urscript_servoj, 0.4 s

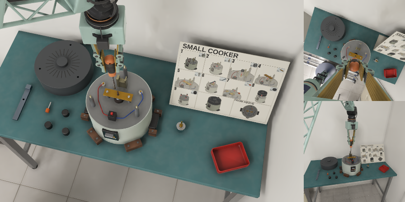R joints 30 33 88 0 60 -43, 731 -405 1152, -2 0 -100, 23 -97 -1, 32. Torso joints 146. Base. Camera 168 -679 2141, 43 10 -90, 24 -97 0
servoj([0.5224, 0.5727, 1.5444, -0.0044, 1.0412, -0.7492])
rq_move(209)
set_torso([0.146])
set_base([0.000, 0.000, 0.0000])

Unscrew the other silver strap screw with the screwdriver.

servoj([0.5335, 0.5799, 1.5303, -0.0031, 1.0504, -0.1277])
rq_move(255)
set_base([0.000, 0.000, 0.0001])
